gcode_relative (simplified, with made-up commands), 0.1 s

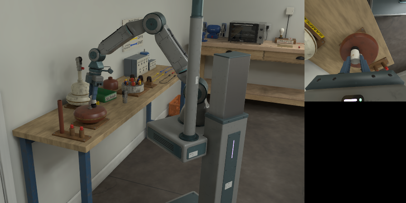R 455 378 139, -1 17 -99, -100 -6 0, 27. Base. Camera -1016 1000 667, 78 -53 -33, -56 -83 2

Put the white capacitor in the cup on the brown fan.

G91 G1 X-0.1 Y0.9 Z-2.9 A0.6 B-0.3 C0.0 S1.2
